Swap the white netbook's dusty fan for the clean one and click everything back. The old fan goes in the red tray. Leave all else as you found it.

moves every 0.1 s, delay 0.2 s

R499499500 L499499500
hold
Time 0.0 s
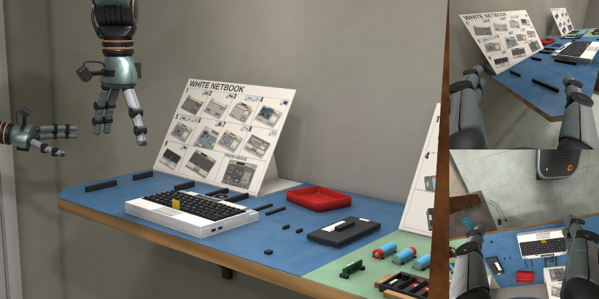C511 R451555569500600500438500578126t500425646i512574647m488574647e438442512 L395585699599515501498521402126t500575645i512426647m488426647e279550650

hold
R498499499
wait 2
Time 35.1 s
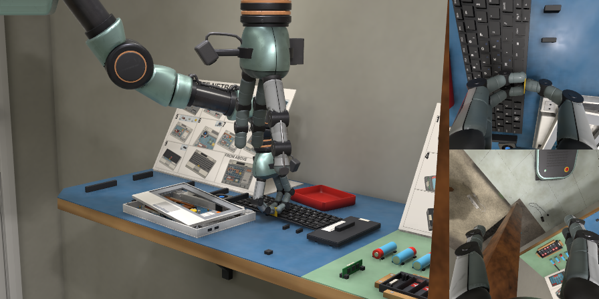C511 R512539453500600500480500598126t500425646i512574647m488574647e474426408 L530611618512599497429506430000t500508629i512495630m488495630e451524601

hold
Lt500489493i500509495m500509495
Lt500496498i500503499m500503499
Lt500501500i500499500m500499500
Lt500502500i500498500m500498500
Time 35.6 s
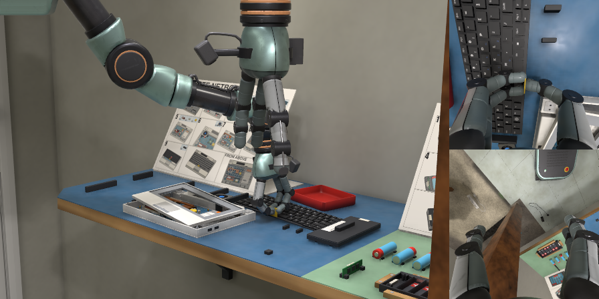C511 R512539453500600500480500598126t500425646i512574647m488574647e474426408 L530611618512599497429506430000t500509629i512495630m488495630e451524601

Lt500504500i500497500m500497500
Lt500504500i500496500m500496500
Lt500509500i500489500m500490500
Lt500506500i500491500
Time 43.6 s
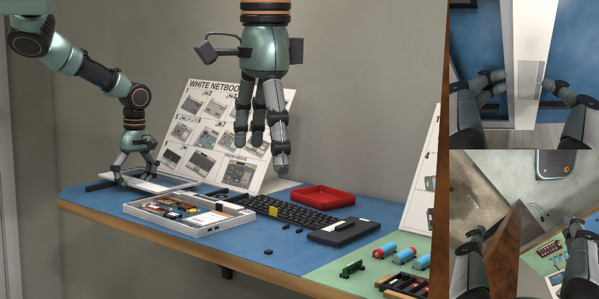C511 R511538453500600500480500598126t500425646i512574647m488574647e474426408 L442610685498600500427498431052t500535636i512466637m488466637e390509645

hold
hold
L499499498t500493499i500507498m500507498
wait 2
Lt500492497i500507497m500507497
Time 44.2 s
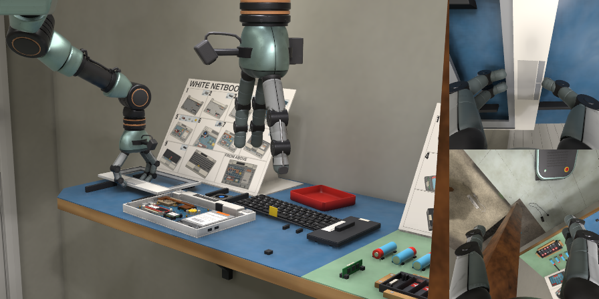C511 R511538453500600500480500598126t500425646i512574647m488574647e474426408 L442610685498600500427498431053t500536636i512466637m488466637e390509645

hold
Lt500496499i500503499m500503499
Lt500500501i500500501m500500501
Lt500500502i500498503m500498503
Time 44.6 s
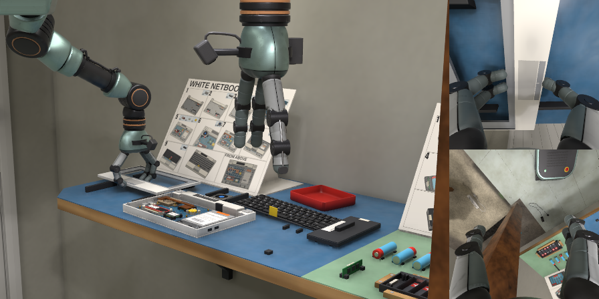C511 R511538453500600500480500598126t500425646i512574647m488574647e474426408 L442610685497600500427498431053t500536636i512467636m488467636e390509645

Lt500502504i500497505m500497505
Lt500502504i500497505m500497505
Lm500499503
Lt500501502i500499501m500499501
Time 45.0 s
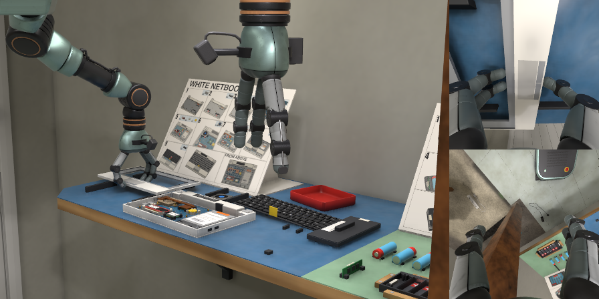C511 R511538453500600500480500598126t500425646i512574647m488574647e474426408 L442610685498600500427498431060t500539640i512462641m488463641e390509645

Lt500501500i500499500m500498500
L499493500i500498500
L499484500t500501499m500498500
L499476500t500501500m500498500
L499473499i500499500
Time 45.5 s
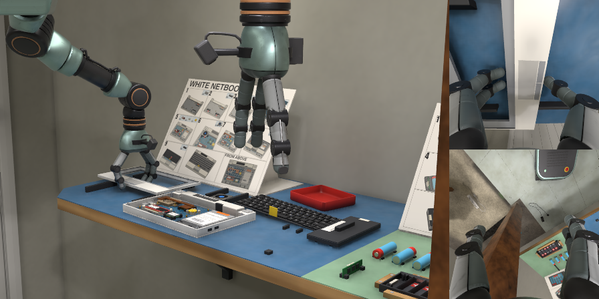C511 R511538453500600500480500598126t500425646i512574647m488574647e474426408 L442608685498600500427498431062t500540641i512461642m488461642e388506647

L499479499
L499489499
hold
hold
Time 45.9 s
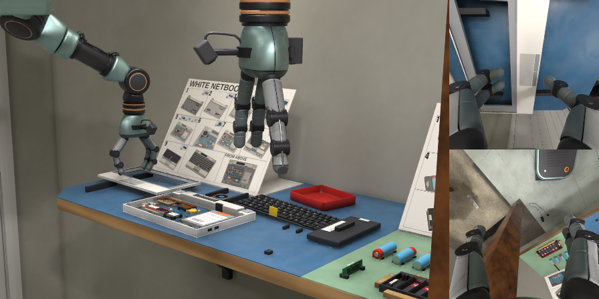C511 R511538453500600500480500598126t500425646i512574647m488574647e474426408 L442599685497600501427499431064t500541641i512460642m488460642e385498652

hold
L506496490505500496500t500495495i500508489m500508489
L513493479510500492500t500488489i500511489m500512489
L517491470513500490500t500489489i500511491m500511491
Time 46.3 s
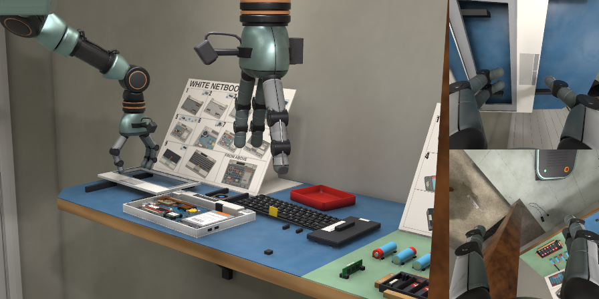C511 R511538454500600500480500598126t500425646i512574647m488574647e474426408 L444598684500600503428502431061t500540640i512462640m488462640e384496652

L519491467514500489500i500510497m500510497
L521491465514500488500t500497497i500510499m500510499
L522492464513500488500t500498499i500513499m500513499
L526496460510500490500t500496500i500506499m500506499
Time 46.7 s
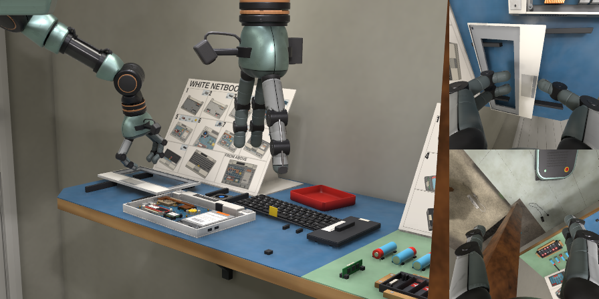C511 R511538453500600500480500598126t500425646i512574647m488574647e474426408 L453595670515596523430527434036t500529629i512476631m488476631e377496649

L530500458505500494500t500492501i500505500m500505500
L532505456499501498500t500496501i500501500m500501500
L530509457494501500500t500498499i500502499m500502499
L528514461493501501500t500498500i500502500m500502500
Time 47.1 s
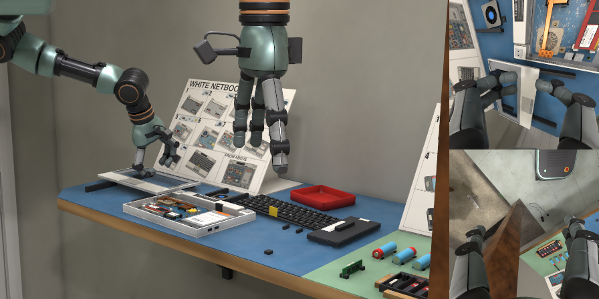C511 R511538453500600500480500598126t500425646i512574647m488574647e474426408 L466595653524592531433539437023t500523630i512483631m488483631e376516630

L522517469493501502500t500495500
L513522480t500494500
L504523492498501501500t500498500
L499514498t500497498i500503499m500503499
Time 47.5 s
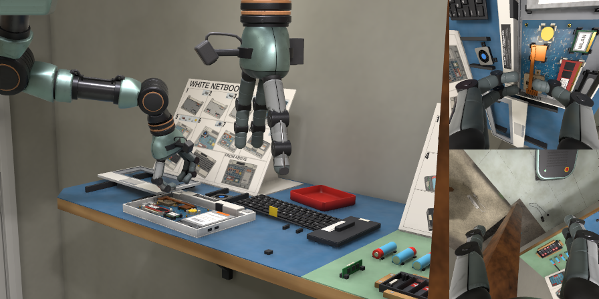C511 R512539453500600500480500598126t500425646i512574647m488574647e474426408 L476603639522595522431532435017t500519630i512485631m488485630e386529614

L499504500t500498500i500501500m500501500
Lt500498499i500502499m500502499
Lt500499501i500499501m500499501
hold
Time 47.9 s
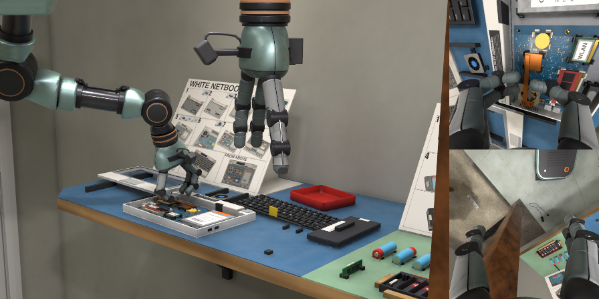C511 R511538453500600500480500598126t500425646i512574647m488574647e474426408 L476607638522595521431531435013t500516629i512486630m488486630e388530612

hold
Li500499500m500499500
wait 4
L499499502
hold
hold
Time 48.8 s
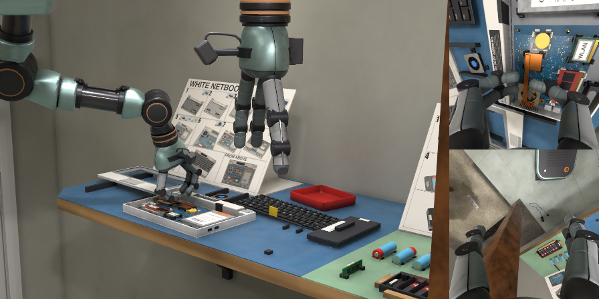C511 R511538453500600500480500598126t500425646i512574647m488574647e474426408 L476607639522595521431531435014t500516630i512485631m488485631e388530612

hold
L499508501
L499516501500499499500
L499512500
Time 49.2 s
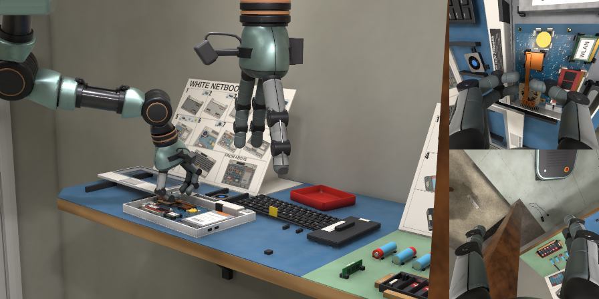C511 R511538453500600500480500598126t500425646i512574647m488574647e474426408 L476608639522595521431531435014t500516630i512485631m488485631e388530612

L499503500500500500500
hold
hold
Lt500497501i500504500m500504500
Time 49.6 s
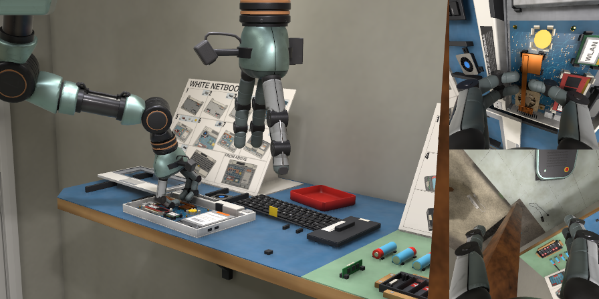C511 R511538453500600500480500598126t500425646i512574647m488574647e474426408 L476611639522595521431531434013t500515629i512485631m488485631e389531611

Lt500496501i500505500m500505500
Li500505500m500505500
Lt500497501i500505500m500505500
Lt500497500i500502500m500505500
Lt500500499i500502499m500502499
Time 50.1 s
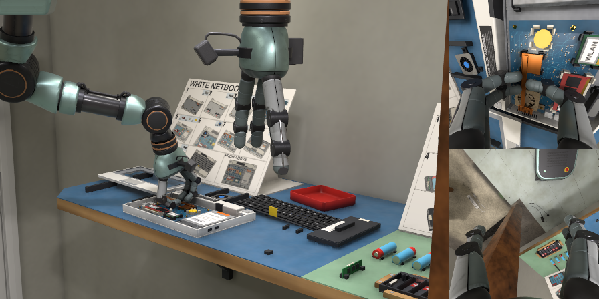C511 R511538453500600500480500598126t500425646i512574647m488574647e474426408 L476611639522595521431531434004t500511630i512490631m488490631e389531611

Lt500499498i500502498m500502498
L499499500501500498500
L499498500502500497500t500497498i500503498m500503498
L498498500503500497500t500497499i500503499m500503499
L499498500503500497500i500503499
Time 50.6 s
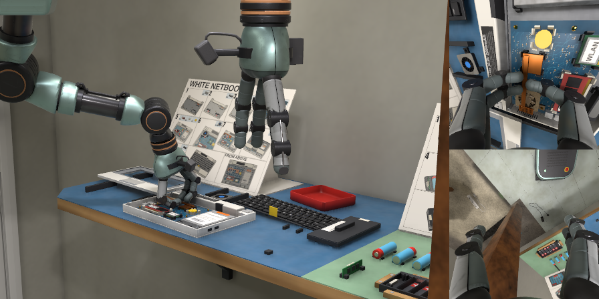C511 R512539453500600500480500598126t500425646i512574647m488574647e474426408 L476611639524594523432533435002t500511628i512491630m488491630e388531611

L499499500502500498500t500497499i500504499
L499499500501500498500t500496498i500504498m500503498
L499499500501500498500i500505498m500504498
L499499500502500498500t500495497i500505497
